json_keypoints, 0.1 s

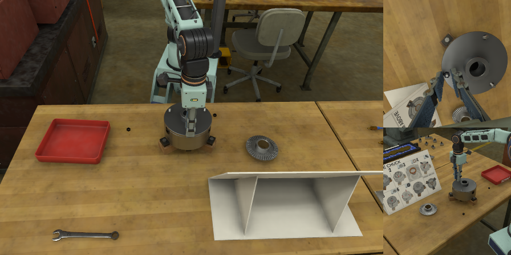R 536 116 1005, 0 0 -100, -97 -23 0, 20. Base. Camera 1079 175 1583, -68 -7 -73, -16 99 6
{"arm": {"points": [536.3, 115.4, 1124.5, 555.8, 120.3, 1004.5, 516.5, 111.1, 1004.5]}, "base": [0.0, 0.0, 0.000]}

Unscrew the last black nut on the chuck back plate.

{"arm": {"points": [536.1, 115.4, 1124.5, 555.8, 110.7, 1004.5, 516.6, 120.7, 1004.5]}}
